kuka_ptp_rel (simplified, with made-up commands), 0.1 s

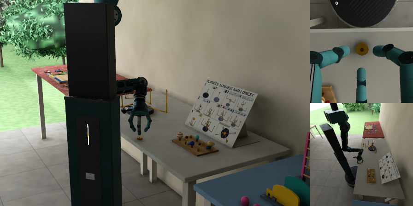R joints 45 -22 113 -37 -108 -68, 131 -138 55, 0 0 -100, 96 29 0, 47, tips 0 -32 153, 28 16 152, -28 16 153. Torso joints 772. Base. Camera -1693 -825 769, 91 30 -28, 32 -95 0

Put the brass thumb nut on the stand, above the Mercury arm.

PTP_REL {A1 -0.19, A2 0.06, A3 -0.82, A4 0.20, A5 0.50, A6 0.63}
GRIP(47.3)
